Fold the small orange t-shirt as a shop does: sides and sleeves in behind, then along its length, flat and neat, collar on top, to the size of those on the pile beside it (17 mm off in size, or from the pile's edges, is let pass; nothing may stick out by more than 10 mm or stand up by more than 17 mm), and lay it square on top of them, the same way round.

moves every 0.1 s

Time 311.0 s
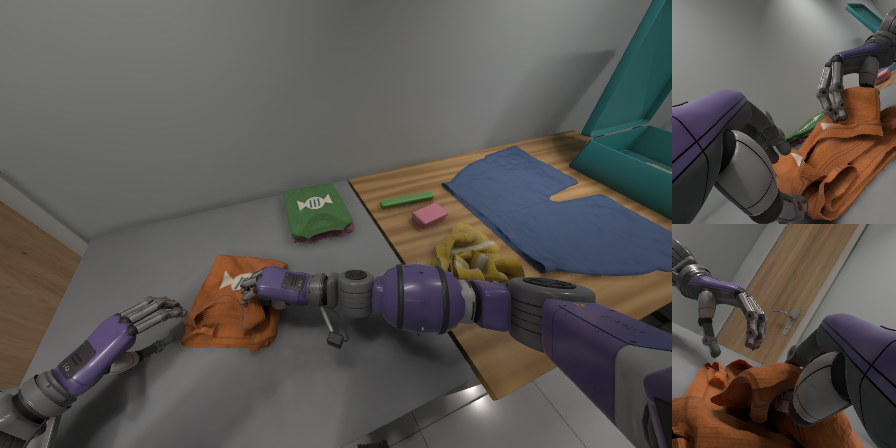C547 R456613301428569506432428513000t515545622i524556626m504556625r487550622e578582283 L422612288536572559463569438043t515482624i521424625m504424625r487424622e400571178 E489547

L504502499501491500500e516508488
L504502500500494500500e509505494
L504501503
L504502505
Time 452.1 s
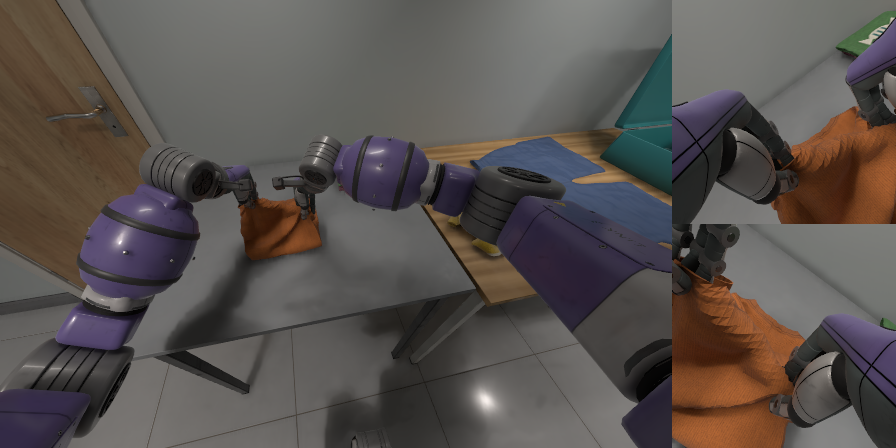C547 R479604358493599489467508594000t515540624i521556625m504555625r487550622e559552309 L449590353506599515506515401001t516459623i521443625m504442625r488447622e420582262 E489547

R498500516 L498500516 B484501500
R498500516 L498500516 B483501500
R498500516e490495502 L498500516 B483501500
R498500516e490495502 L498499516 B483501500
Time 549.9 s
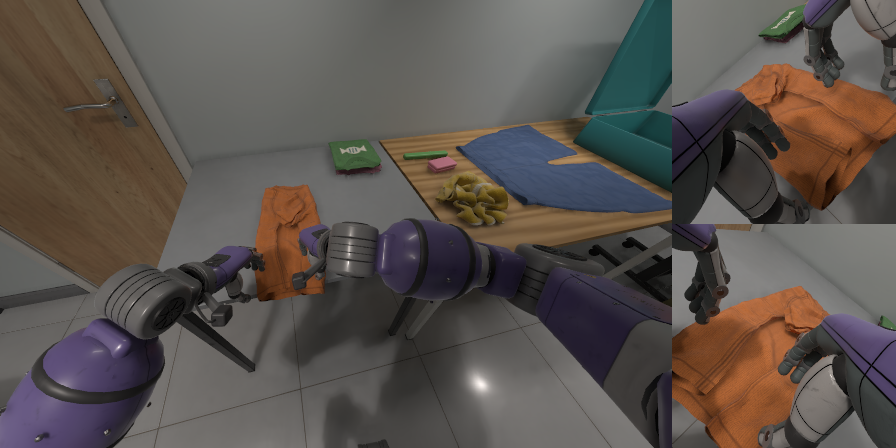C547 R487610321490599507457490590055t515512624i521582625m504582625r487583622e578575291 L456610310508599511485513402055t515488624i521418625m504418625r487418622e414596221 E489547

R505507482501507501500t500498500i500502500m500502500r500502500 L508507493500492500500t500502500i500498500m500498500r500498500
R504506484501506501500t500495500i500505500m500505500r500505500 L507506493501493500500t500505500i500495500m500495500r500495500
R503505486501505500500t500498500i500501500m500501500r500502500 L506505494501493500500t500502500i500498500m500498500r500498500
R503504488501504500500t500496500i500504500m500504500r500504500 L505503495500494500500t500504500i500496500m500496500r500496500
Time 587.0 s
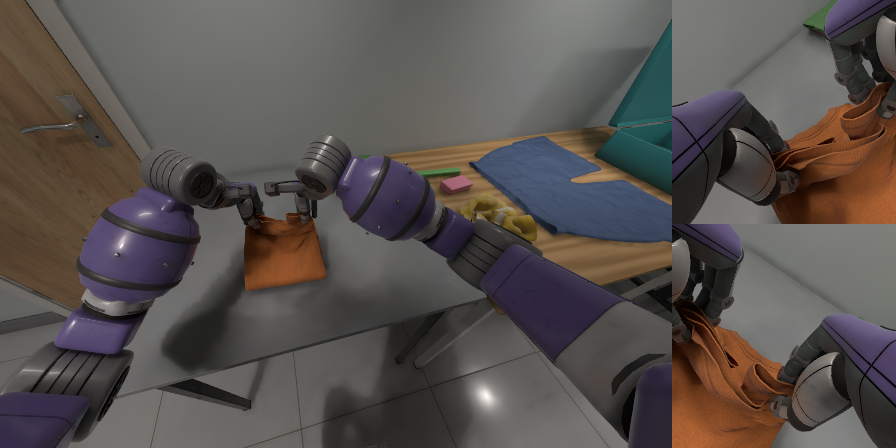C547 R481596346492599492473506596001t516540623i520555624m505558624r488553622e559571299 L453596342510599494500494400001t516460623i521443625m504444625r487448622e420583260 E489547

R497510511494500499500 L496510511494500499500
R497510510495500499500 L497510510495500499500
R498510509496500500500 L498510509496500499500
R498511509496500500500 L498511509496500499500
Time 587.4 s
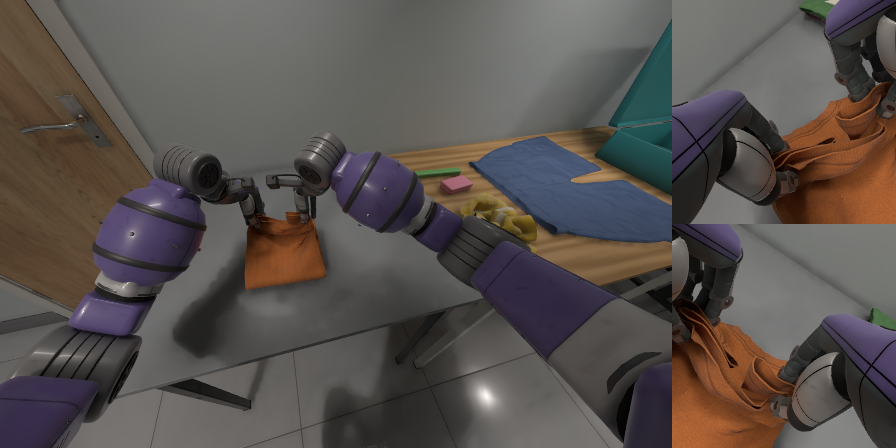C547 R480600350493599485472513595001t516540623i520555624m505558624r487553622e555570300 L452600345511599487500487401001t516460623i521443625m504444625r487448622e422580264 E489547

R498512509496500499500 L498512510496500500500
R498512509496500499500 L498512510496500500500
R498512509496500500500 L498511509496500500500
R499511509497500500500 L499511508497500499500
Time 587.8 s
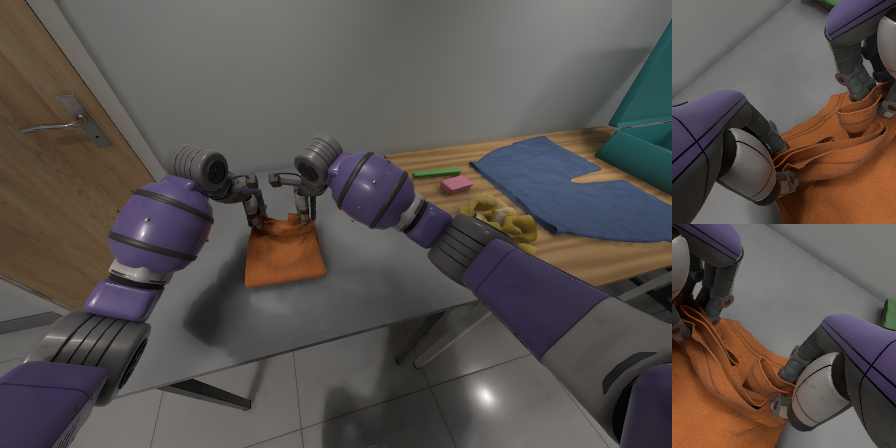C547 R479606353494597478472520594001t516540623i520555624m505558624r488553622e551569301 L451605349512597481500480402001t516460623i521443625m504444625r487448622e424578268 E489547

R499510507497501500500 L499510507498500499500
R499509506 L499509507498500500500
R499507506499500499500 L499507506498500500500
R499505504499500499500 L499506504
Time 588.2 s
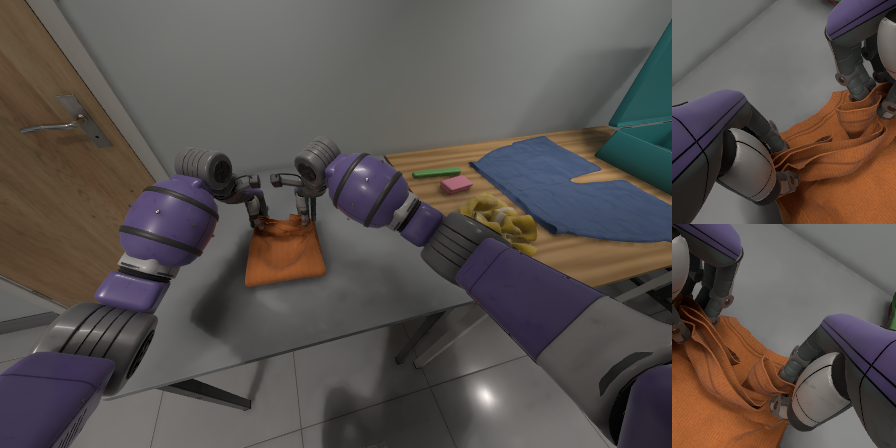C547 R479610356495597475473523593001t516540623i520555624m505558624r487553622e548569301 L451609352512596477499477403001t516460623i521443625m504444625r487448622e426577270 E489547

R499503503499500500500 L499504503499500500500
hold
hold
hold
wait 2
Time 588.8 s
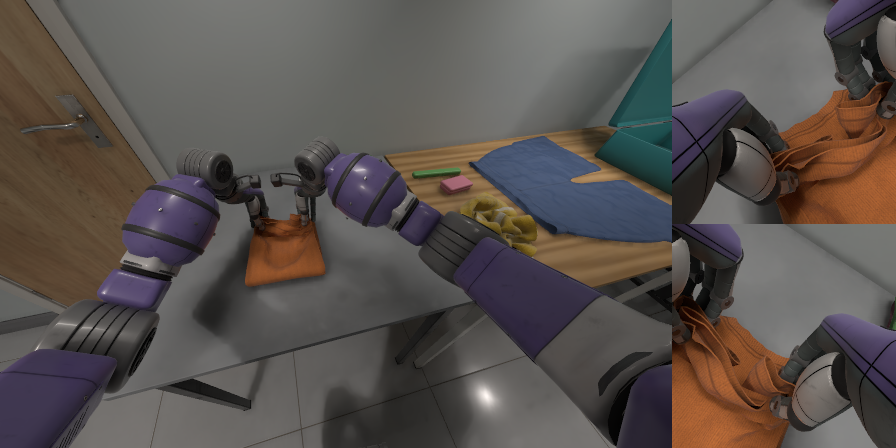C547 R479610357495596474473524593001t516540623i520555624m505558624r487553622e548569301 L451610353512596476499476403001t516460623i521443625m504444625r487448622e427577271 E489547

R501501499
hold
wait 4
R500501500 L500501500
R500503500 L500503500
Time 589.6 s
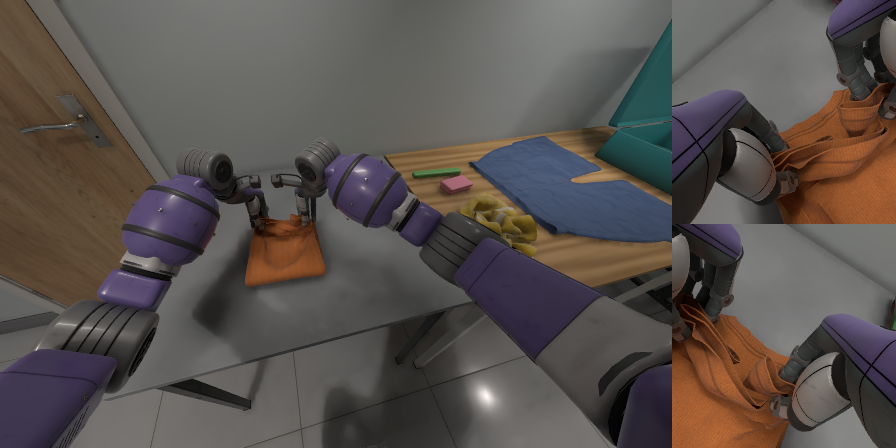C547 R479610357495596474473524593001t516540623i520555624m505558624r488553622e548569301 L451610353512596476499476403001t516460623i521443625m504444625r487448622e427577271 E489547

R499505501 L500506501501500500500
R499507501501500500500 L501508501
R500508501 L500509501501500500500
R500508502502500500500 L500509501501500501500
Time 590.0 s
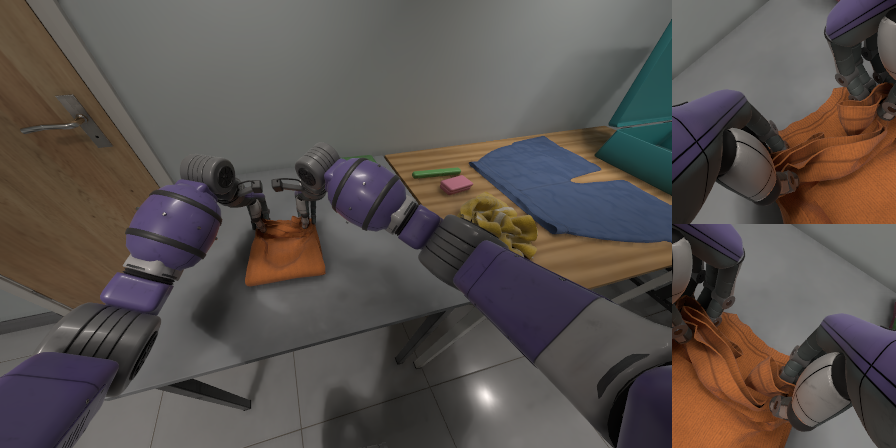C547 R479613357495597475473523594001t516540623i520555624m505558624r488553622e548570301 L451613353512597477499477403001t516460623i521443625m504444625r487448622e427578270 E489547

R500507502 L500508502502500501500
R499505501502499500500 L501505502
R499503502503499501500 L500503502503500500500
R500502502504500501500e505501500 L500501502504500501500
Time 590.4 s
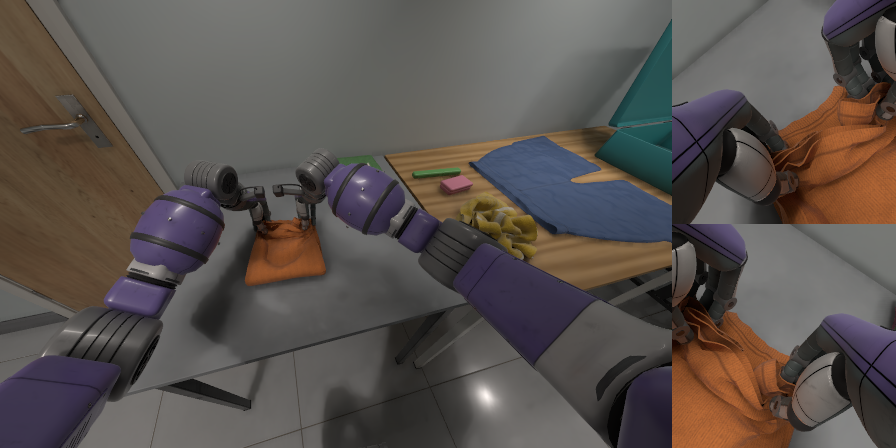C547 R478615358494597478472520594001t516540623i520555624m505558624r488553622e548571300 L451616354512597480499480402001t516460623i521443625m504444625r487448622e427579269 E489547

R500501502506501501500t500503499i500498499m499500500r500502500 L500501503506500501500t500495499i500503500m500501499r500498500
R499500503508500501500t500496501i500503501m500502501r500506500 L500501503507500501500t499502500i500499500m500498499r500494500
R499501503508500501500t499491502i501508501m500505501r500508499 L500501503508500501500t499509501i500494501m500493500r500489500
R499501503508500501500i501506501m500504501r500507500 L500500503509500501500t499506501i500498500m500497500r500494500
